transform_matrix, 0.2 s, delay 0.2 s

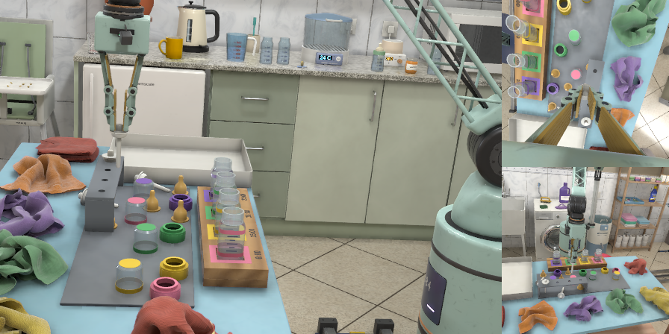R 877 -178 248, 1 0 -100, 100 4 1, 16. Base. Camera 732 1453 683, -10 -95 -31, -99 8 8
matrix: -0.044 0.999 0.013 0.877 0.999 0.044 -0.002 -0.178 -0.002 0.013 -1.000 0.248; gripper: 0.016
base: 0.000 0.000 0.000

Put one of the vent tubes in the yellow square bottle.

matrix: -0.035 0.999 0.005 0.797 0.999 0.035 0.001 -0.129 0.001 0.005 -1.000 0.269; gripper: 0.010
